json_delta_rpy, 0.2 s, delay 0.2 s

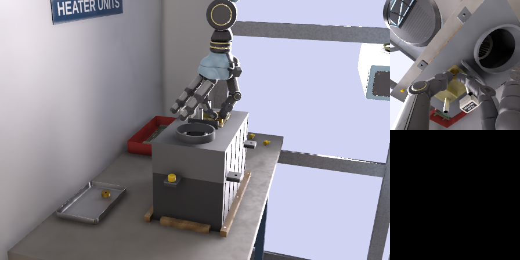R 552 116 282, 0 0 -100, 75 66 0, 5, tips 0 -16 176, 30 122 159, 0 12 177, -30 125 157. Base. Camera 276 1221 651, 28 -89 -35, -95 -30 2

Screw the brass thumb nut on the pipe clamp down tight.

{"arm": {"position": {"x": -0.6, "y": -0.3, "z": 1.1}, "rotation": {"roll": -0.1, "pitch": 0.1, "yaw": 25.1}, "grip": 0.09, "middle": {"middle_x": 0.0, "middle_y": -0.4, "middle_z": -0.8}}}
